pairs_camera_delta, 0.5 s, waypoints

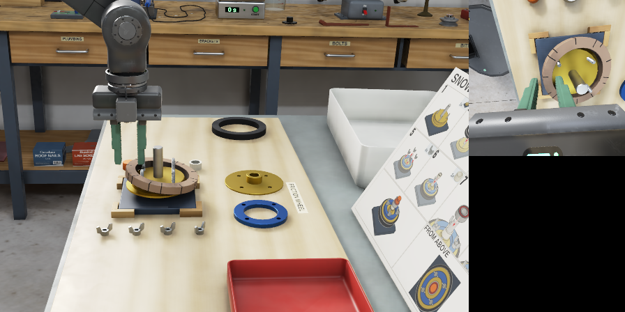R -181 1 1083, -3 93 37, 100 0 9, 28. Base. Camera 500, 4 -93 -37

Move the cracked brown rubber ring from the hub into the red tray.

position x=+0 y=+17 z=+7 rotation rx=+0.0 ry=+0.0 rz=-0.1 grip=-28 | base forward=+0 left=+0 turn_left=+0.0
